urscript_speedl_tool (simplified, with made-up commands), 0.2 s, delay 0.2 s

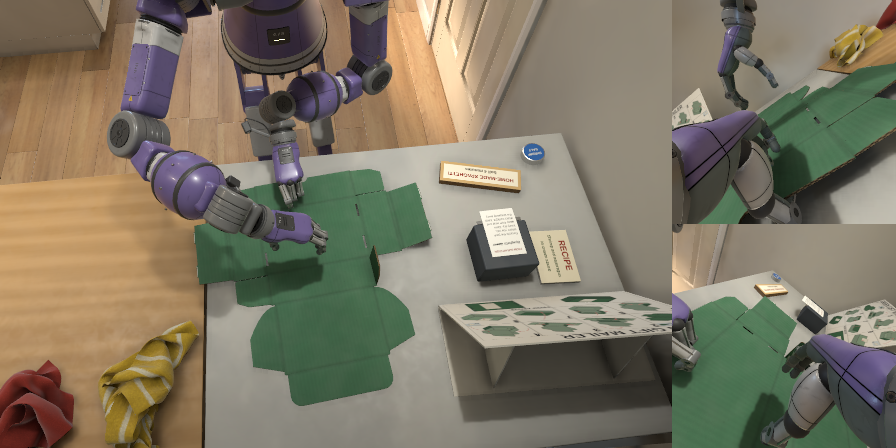R -90 928 429, 1 100 -3, 99 -1 15, 75, tips 15 1 124, 21 92 125, 4 92 126, -13 92 122. L -123 1018 588, 7 94 -34, -20 34 92, 31, tips 16 -15 107, 16 -78 108, 6 -44 75, -10 -40 66. Base. Camera 1030, -1 89 46, 100 1 0

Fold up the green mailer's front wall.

right: speedl(in_tool([0.042, 0.063, 0.118, 0.00, 0.00, 0.00]), a=5)
right: rq_move(55)
right: set_thumb([0.000, 0.000, 0.000])
right: set_index([0.000, 0.000, 0.000])
right: set_middle([0.000, 0.000, 0.000])
right: set_ring([0.000, 0.000, 0.000])
left: speedl(in_tool([0.000, 0.000, 0.000, 0.00, 0.00, 0.00]), a=5)
left: rq_move(174)
left: set_thumb([0.000, 0.000, 0.000])
left: set_index([0.000, 0.000, 0.000])
left: set_middle([0.000, 0.000, 0.000])
left: set_ring([0.000, 0.000, 0.000])
set_base([0.000, 0.000, 0.00])
